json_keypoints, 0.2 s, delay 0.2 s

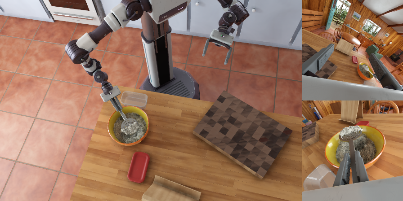R 334 -508 112, 91 -1 -41, 0 -100 0, 15. L 501 4 429, 63 -78 -7, -74 -62 25, 104. Camera 1129 -602 1679, -43 16 -89, 51 85 -9
{"right": {"points": [224.9, -507.2, 160.6, 334.5, -490.4, 111.5, 334.3, -525.2, 111.6]}, "left": {"points": [426.4, 97.0, 437.9, 455.4, -34.7, 444.6, 547.5, 42.4, 413.7]}}

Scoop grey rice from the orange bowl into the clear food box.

{"right": {"points": [222.8, -505.5, 160.2, 332.5, -496.1, 111.3, 332.4, -516.2, 111.3]}, "left": {"points": [426.5, 97.1, 437.7, 455.6, -34.6, 444.6, 547.6, 42.5, 413.6]}}
